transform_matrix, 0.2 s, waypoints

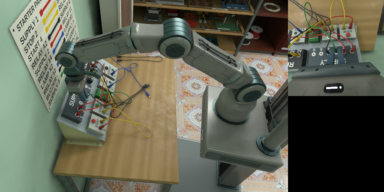R 688 130 975, -6 -1 -100, -14 99 0, 10. Base. Camera 366 653 1692, 9 -63 -77, -98 -20 6
matrix: -0.988 -0.144 -0.056 0.688 -0.144 0.990 -0.012 0.130 0.057 -0.004 -0.998 0.975; gripper: 0.010
base: 0.000 0.000 0.000

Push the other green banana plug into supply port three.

matrix: -0.988 -0.144 -0.056 0.688 -0.144 0.990 -0.012 0.130 0.057 -0.003 -0.998 0.971; gripper: 0.000
